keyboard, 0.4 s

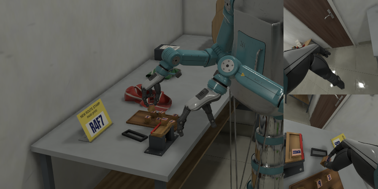R 3 844 1896, 0 100 0, -96 1 -26, 9, tips 15 31 124, 15 64 125, 7 45 62. L 146 698 1359, 0 100 0, 95 0 31, 96, tips 15 12 123, 21 -106 124, 4 -106 125. Base. Camera 984, -2 39 92, 100 5 0

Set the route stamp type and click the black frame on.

R> d26 r3 s67 e25 x9
